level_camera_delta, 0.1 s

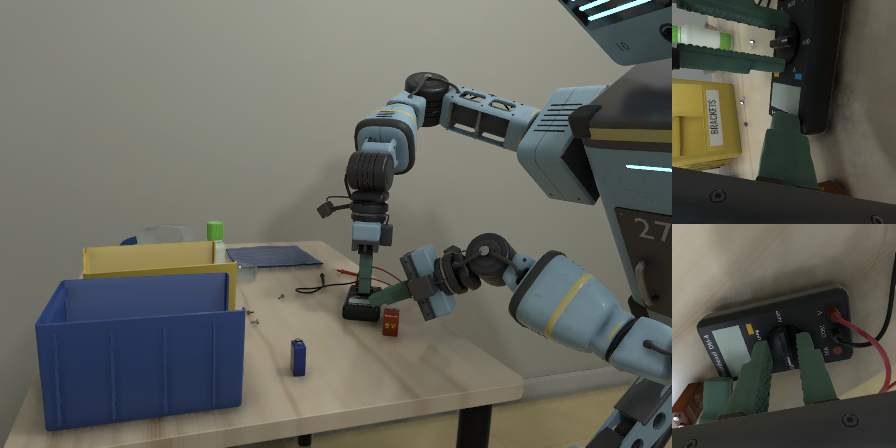R 65 277 924, 0 100 -1, 14 1 99, 22. L 84 283 856, -81 46 36, 42 89 -19, 0. Camera 1047, 1 18 98, 100 -4 0

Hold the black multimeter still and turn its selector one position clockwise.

R500506501 L500506500499500498500
